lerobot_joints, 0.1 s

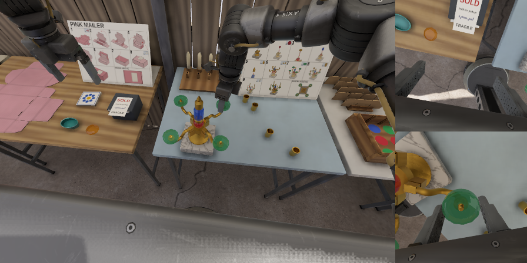R joints 105 0 -117 78 -66 20 -83, 566 -40 163, 0 0 -100, 95 -31 0, 55. L joints -37 134 37 108 -70 29 140, 474 421 314, 0 0 -100, 0 -100 0, 110. Torso joints 712. Base. Camera 120 9 634, 54 7 -84, 12 -99 0
{"right_j1.pos": 104.9, "right_j2.pos": 0.0, "right_j3.pos": -116.8, "right_j4.pos": 78.4, "right_j5.pos": -66.5, "right_j6.pos": 19.8, "right_j7.pos": -83.0, "right_grip.pos": 50, "left_j1.pos": -36.5, "left_j2.pos": 133.7, "left_j3.pos": 36.6, "left_j4.pos": 107.6, "left_j5.pos": -70.4, "left_j6.pos": 29.3, "left_j7.pos": 139.6, "left_grip.pos": 100, "t1.pos": 711.7, "forward.pos": 0.0, "left.pos": 0.0, "turn_left.pos": 0.0}

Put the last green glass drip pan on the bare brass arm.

{"right_j1.pos": 104.5, "right_j2.pos": -0.2, "right_j3.pos": -117.0, "right_j4.pos": 78.1, "right_j5.pos": -66.2, "right_j6.pos": 19.5, "right_j7.pos": -83.0, "right_grip.pos": 41, "left_j1.pos": -36.6, "left_j2.pos": 133.8, "left_j3.pos": 36.6, "left_j4.pos": 107.5, "left_j5.pos": -70.4, "left_j6.pos": 29.4, "left_j7.pos": 139.6, "left_grip.pos": 100, "t1.pos": 711.7, "forward.pos": 0.0, "left.pos": 0.0, "turn_left.pos": 0.0}
